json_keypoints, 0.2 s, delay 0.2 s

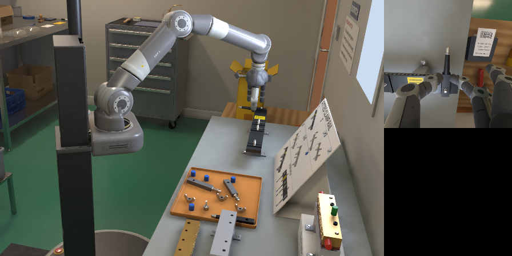R 719 107 100, 3 3 -100, 49 87 4, 13, tips 0 -23 175, 30 94 176, 0 13 177, -30 95 176. Base. Camera -148 -1534 730, 30 87 -38, 95 -31 5
{"arm": {"points": [715.8, 103.7, 219.8, 711.1, 92.6, 99.3, 727.4, 121.4, 100.5], "thumb": [0.0, -23.3, 174.9], "index": [30.3, 94.2, 176.0], "middle": [0.0, 13.1, 177.4], "ring": [-30.3, 94.9, 176.1]}, "base": [0.0, 0.0, 0.000]}

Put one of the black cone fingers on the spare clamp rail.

{"arm": {"points": [715.8, 103.2, 217.1, 714.4, 97.8, 96.8, 724.2, 115.2, 97.6], "thumb": [0.0, -17.3, 172.9], "index": [30.3, 94.2, 175.9], "middle": [0.0, 3.1, 173.4], "ring": [-30.3, 94.8, 176.2]}, "base": [0.1, 0.0, 0.000]}
